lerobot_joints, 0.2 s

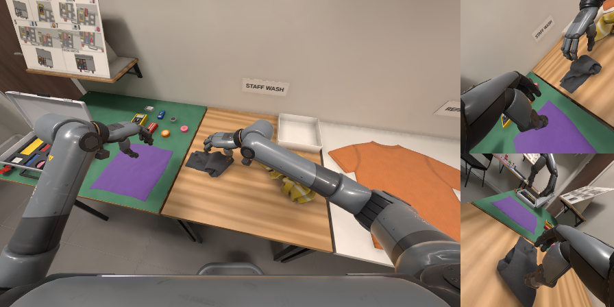R joints 34 34 -51 106 56 -46 -12, 534 52 888, 11 22 -97, 33 91 24, 63, tips 17 7 123, 27 87 125, 6 87 125, -16 87 121. L joints -4 40 7 129 52 -77 -7, 501 306 974, 9 -4 -99, -87 47 -10, 44, tips 16 -17 123, 26 -77 125, 6 -77 124, -15 -77 121. Torso joints 689. Base. Head 0 53. Camera 125 1 1435, 61 0 -80, 0 -100 0
{"right_j1.pos": 33.6, "right_j2.pos": 34.4, "right_j3.pos": -50.7, "right_j4.pos": 106.0, "right_j5.pos": 55.8, "right_j6.pos": -46.4, "right_j7.pos": -12.3, "right_grip.pos": 66, "right_thumb_x.pos": 16.6, "right_thumb_y.pos": 6.9, "right_thumb_z.pos": 123.5, "right_index_x.pos": 27.2, "right_index_y.pos": 86.8, "right_index_z.pos": 124.8, "right_middle_x.pos": 5.6, "right_middle_y.pos": 86.5, "right_middle_z.pos": 124.7, "right_ring_x.pos": -16.2, "right_ring_y.pos": 86.9, "right_ring_z.pos": 121.2, "left_j1.pos": -3.7, "left_j2.pos": 39.9, "left_j3.pos": 7.0, "left_j4.pos": 128.9, "left_j5.pos": 52.4, "left_j6.pos": -77.1, "left_j7.pos": -6.7, "left_grip.pos": 46, "left_thumb_x.pos": 16.4, "left_thumb_y.pos": -16.9, "left_thumb_z.pos": 123.4, "left_index_x.pos": 26.3, "left_index_y.pos": -77.1, "left_index_z.pos": 124.5, "left_middle_x.pos": 5.6, "left_middle_y.pos": -77.2, "left_middle_z.pos": 124.4, "left_ring_x.pos": -15.3, "left_ring_y.pos": -77.4, "left_ring_z.pos": 121.1, "t1.pos": 688.5, "forward.pos": 0.0, "left.pos": 0.0, "turn_left.pos": 0.0, "pan.pos": 0.0, "tilt.pos": 52.7}

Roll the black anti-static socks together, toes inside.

{"right_j1.pos": 25.4, "right_j2.pos": 36.8, "right_j3.pos": -48.0, "right_j4.pos": 109.3, "right_j5.pos": 53.8, "right_j6.pos": -37.2, "right_j7.pos": -13.5, "right_grip.pos": 67, "right_thumb_x.pos": 16.7, "right_thumb_y.pos": 6.3, "right_thumb_z.pos": 123.4, "right_index_x.pos": 27.1, "right_index_y.pos": 87.5, "right_index_z.pos": 124.7, "right_middle_x.pos": 5.6, "right_middle_y.pos": 88.3, "right_middle_z.pos": 124.7, "right_ring_x.pos": -16.0, "right_ring_y.pos": 87.2, "right_ring_z.pos": 121.3, "left_j1.pos": -3.7, "left_j2.pos": 39.9, "left_j3.pos": 7.0, "left_j4.pos": 128.8, "left_j5.pos": 52.4, "left_j6.pos": -77.0, "left_j7.pos": -6.7, "left_grip.pos": 46, "left_thumb_x.pos": 16.5, "left_thumb_y.pos": -16.7, "left_thumb_z.pos": 123.4, "left_index_x.pos": 26.7, "left_index_y.pos": -77.2, "left_index_z.pos": 124.5, "left_middle_x.pos": 5.6, "left_middle_y.pos": -77.3, "left_middle_z.pos": 124.4, "left_ring_x.pos": -15.8, "left_ring_y.pos": -77.4, "left_ring_z.pos": 121.0, "t1.pos": 688.5, "forward.pos": 0.0, "left.pos": 0.0, "turn_left.pos": 0.0, "pan.pos": 0.0, "tilt.pos": 52.7}
